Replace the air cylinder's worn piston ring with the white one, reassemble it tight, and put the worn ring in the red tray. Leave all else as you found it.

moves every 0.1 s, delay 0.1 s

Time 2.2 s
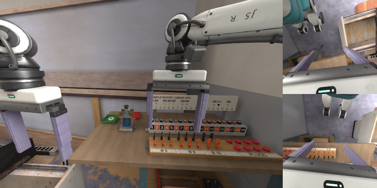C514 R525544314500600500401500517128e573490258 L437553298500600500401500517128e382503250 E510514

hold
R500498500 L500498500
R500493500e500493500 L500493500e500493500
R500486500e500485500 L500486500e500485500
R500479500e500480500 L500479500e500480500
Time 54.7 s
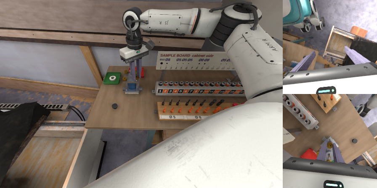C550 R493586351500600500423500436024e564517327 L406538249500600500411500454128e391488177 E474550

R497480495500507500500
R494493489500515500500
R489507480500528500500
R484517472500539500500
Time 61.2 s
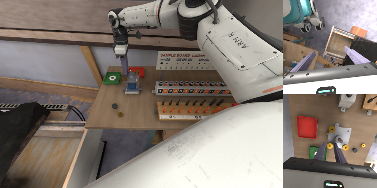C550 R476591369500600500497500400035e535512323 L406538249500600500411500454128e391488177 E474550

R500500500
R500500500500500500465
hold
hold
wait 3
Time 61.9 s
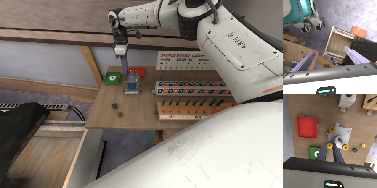C550 R476591369500600500497500400025e535512323 L406538249500600500411500454128e391488177 E474550

R500500500500496500500
R500500500500477500500
R500500500500457500500
R500500500500449500500
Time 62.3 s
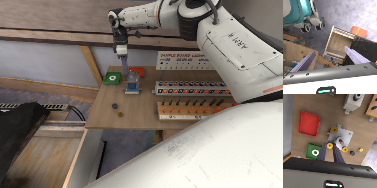C550 R476591369500600500530500405025e535513323 L406538249500600500411500454128e391488177 E474550

R500500500500447500500
R500499500500447500500
R500499500500447500500
R500499500500447500500
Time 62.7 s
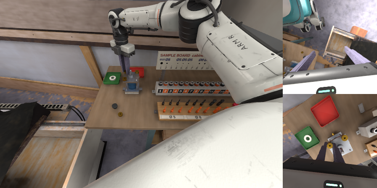C550 R476591369500600500589500455025e537515324 L406538249500600500411500454128e391488177 E474550

R500499500500447500500
R500499500500447499500
R500499500500446500500e499500500
R500499500500446500500
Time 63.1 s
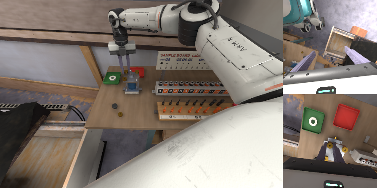C550 R476591369500600500594500534025e537517325 L406538249500600500411500454128e391488177 E474550

R500499500500447500500
R500499500500447500500
R500499500500447500500
R500499500500447500500
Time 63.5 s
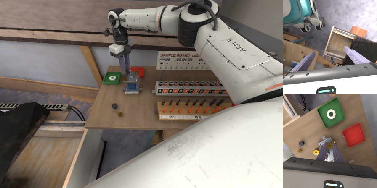C550 R476590369500600500541500591025e537518325 L406538249500600500411500454128e391488177 E474550

R500499500500446500500
R500498500500446500500
R500498500500447500500
R500498500500447500500
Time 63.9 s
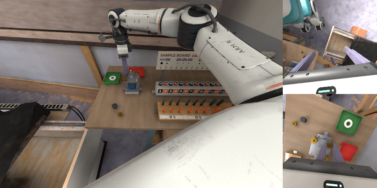C550 R476590369500600500462500593025e538520325 L406538249500600500411500454128e391488177 E474550

R500498500500447500500
R500498500500447500500
R500498500500447500500e499499500
R500498500500447500500
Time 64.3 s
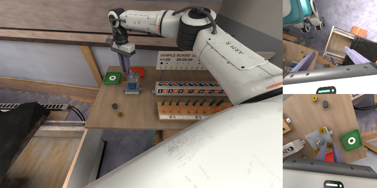C550 R476590369500600500407500537025e538521326 L406538249500600500411500454128e391488177 E474550

R500498500500446500500
R500498500500447500500
R500498500500451500500
R500498500500469500500
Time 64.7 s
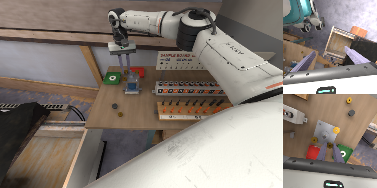C550 R476590369500600500408500461025e538522326 L406538249500600500411500454128e391488177 E474550

R500498500500489500500
hold
hold
R500498500500500500510
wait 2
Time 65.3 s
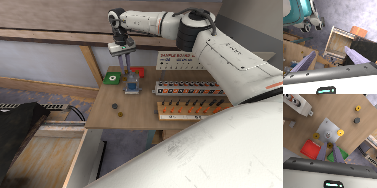C550 R476591369500600500412500452025e538522326 L406538249500600500411500454128e391488177 E474550

hold
hold
hold
R500501500500512500500
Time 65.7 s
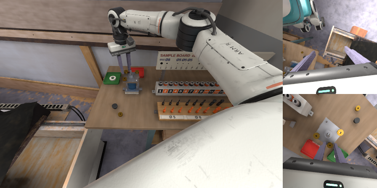C550 R476590369500600500412500452035e538522326 L406538249500600500411500454128e391488177 E474550

R500500500500533500500
R500500500500548500500
R500500500500553500500
R500500500500553500500e499496499
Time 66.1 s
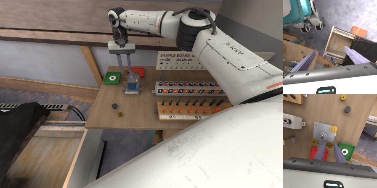C550 R476590369500600500401500513035e538522326 L406538249500600500411500454128e391488177 E474550

R500500500500553500500
R500500500500553500500
R500501499500553500500
R501501500500553500500
